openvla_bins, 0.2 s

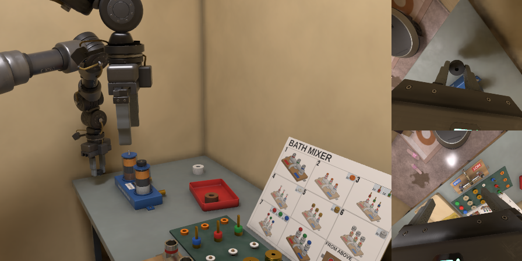R -121 -4 743, 2 96 27, -3 -27 96, 110. L -372 155 1545, 1 96 27, 55 -23 81, 33. Base. Camera 623, -2 -96 -27

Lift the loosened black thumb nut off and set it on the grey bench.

128 128 128 128 128 128 255 128 148 134 129 139 130 61 128 128 128
